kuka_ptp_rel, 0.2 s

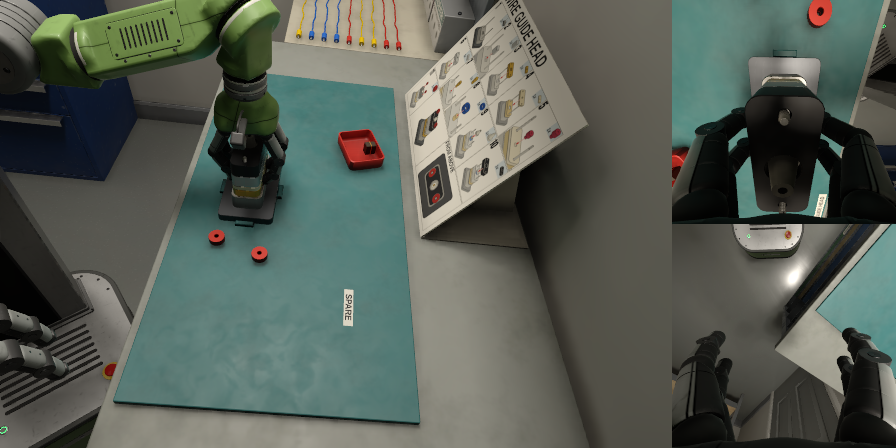R joints -33 19 59 32 125 141 68, 522 92 190, 0 0 -100, 0 100 0, 126, tips 18 -74 147, 18 74 147, -18 74 147, -18 -74 147. L joints 54 -22 54 76 127 139 123, 292 492 64, 0 0 -100, -64 -77 0, 37, tips 19 25 146, 18 -27 146, -18 -27 146, -18 26 146. Torso joints 817. Base. Camera 774 241 580, -46 45 -77, 60 80 11

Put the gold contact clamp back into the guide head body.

R: PTP_REL {A1 -0.04, A2 0.24, A3 -0.22, A4 -0.09, A5 0.03, A6 -0.07, A7 0.09}
L: PTP_REL {A1 0.01, A2 0.17, A3 -0.06, A4 -0.17, A5 0.02, A6 -0.02, A7 0.01}
L: GRIP(38.0)
L: SET_thumb({thumb_x 0.0, thumb_y 13.2, thumb_z 4.2})
L: SET_index({index_x 0.0, index_y -18.5, index_z 6.8})
L: SET_middle({middle_x 0.0, middle_y -18.0, middle_z 6.7})
L: SET_ring({ring_x 0.0, ring_y 17.6, ring_z 6.7})
